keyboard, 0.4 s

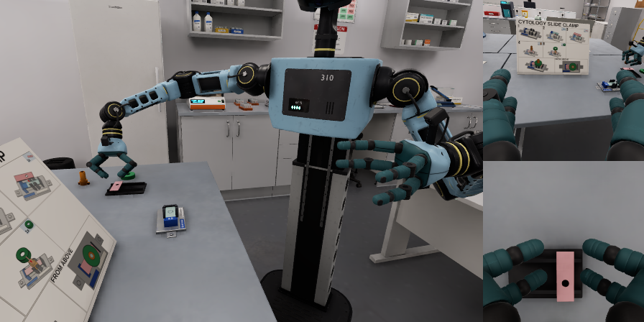R -404 350 807, 8 91 -42, -98 0 -19, 35, tips 19 -26 110, 19 25 110, -19 26 110, -19 -26 110. L 203 152 421, -99 12 -8, -9 -7 99, 112, tips 19 66 131, 19 -66 131, -19 -66 131, -19 66 131. Base. Camera 1256, 1 32 95, 100 -3 0

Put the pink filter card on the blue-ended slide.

R> a1 f26 j1
